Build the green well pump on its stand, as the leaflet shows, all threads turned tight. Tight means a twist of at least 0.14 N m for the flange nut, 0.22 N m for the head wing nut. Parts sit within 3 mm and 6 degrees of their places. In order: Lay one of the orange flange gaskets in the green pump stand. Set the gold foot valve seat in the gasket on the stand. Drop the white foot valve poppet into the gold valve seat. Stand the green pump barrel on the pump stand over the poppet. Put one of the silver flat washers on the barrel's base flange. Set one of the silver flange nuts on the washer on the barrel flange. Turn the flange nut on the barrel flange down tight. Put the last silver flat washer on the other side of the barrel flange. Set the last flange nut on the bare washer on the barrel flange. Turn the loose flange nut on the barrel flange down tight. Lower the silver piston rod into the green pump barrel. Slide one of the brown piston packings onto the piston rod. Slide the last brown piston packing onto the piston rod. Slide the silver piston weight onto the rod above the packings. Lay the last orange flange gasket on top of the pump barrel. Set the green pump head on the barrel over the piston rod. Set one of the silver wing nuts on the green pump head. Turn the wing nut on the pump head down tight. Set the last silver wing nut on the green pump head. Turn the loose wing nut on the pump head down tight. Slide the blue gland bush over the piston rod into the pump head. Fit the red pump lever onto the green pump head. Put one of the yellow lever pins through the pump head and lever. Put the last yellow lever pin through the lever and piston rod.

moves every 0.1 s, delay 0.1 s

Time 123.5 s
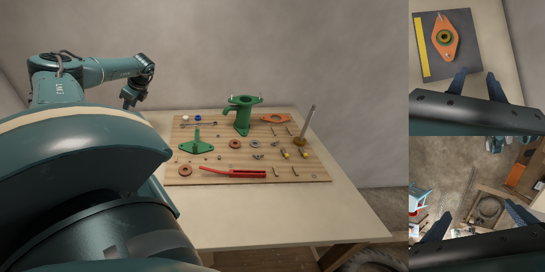C539 R622547199500600500441500581110e583500135 L422607420453587516532499595041e427540342 E554540

B503498487
B507497477
B513494458
B517491443
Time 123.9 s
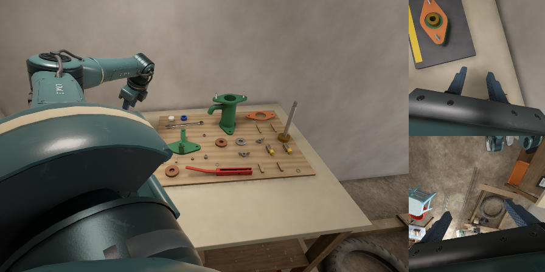C539 R623546199501600500441500581110e583500134 L422607420454587516532499595041e430540343 E554540

B519490437
B518490440
B515492450
B510495465
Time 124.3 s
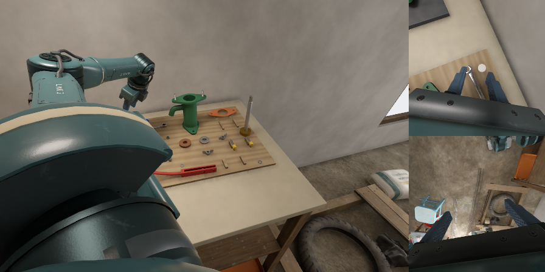C539 R622547199500600500441500581110e583500134 L422607420453587516532499595041e429540343 E554540

B504498485
hold
hold
hold
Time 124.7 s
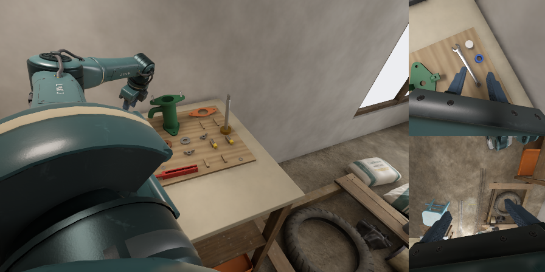C539 R622547199500600500441500581110e583500136 L422607420453587516532499595041e426540341 E554540

hold
hold
hold
L493498500500501500500
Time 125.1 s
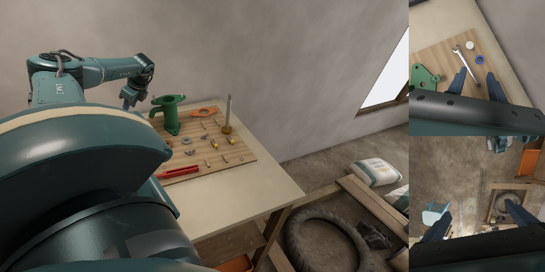C539 R622547199500600500441500581110e583500136 L422607420453587516532499595041e426540341 E554540

L484499500500503500500
L470511501500506500500
L460524501500508500500
L458529501500508500500
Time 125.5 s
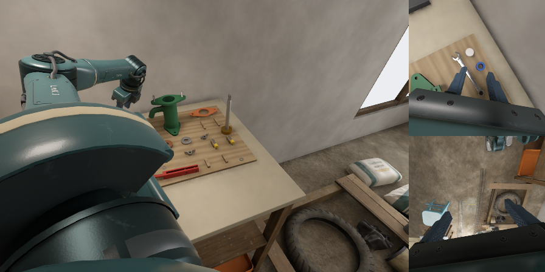C539 R622547199500600500441500581110e583500136 L411611420455587520539499592041e423540339 E554540

L461528501500507500500
L469522501500506500500
L479516501500505500500
L489508501
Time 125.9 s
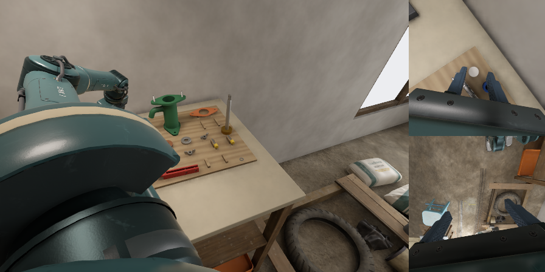C539 R622547199500600500441500581110e583500135 L397621421457587524547500588041e424541340 E554540

hold
L500500500
hold
L500502500
L500510500501500500500
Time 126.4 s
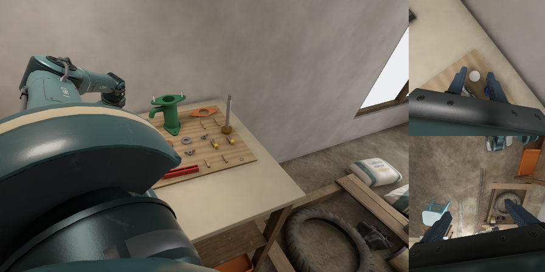C539 R622547199500600500441500581110e583500136 L396622421457587524547499588041e424541340 E554540

L500518500
L500521501
L500518501
L500511500
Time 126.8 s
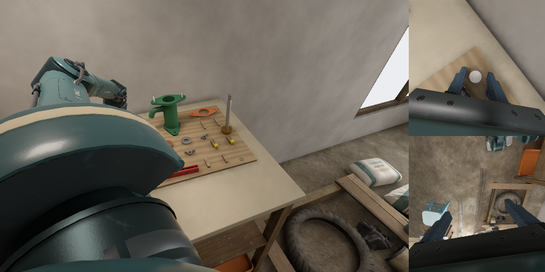C539 R622547199500600500441500581110e583500135 L396630421457587525547499588041e429544343 E554540

hold
hold
L500500500500500500480
hold
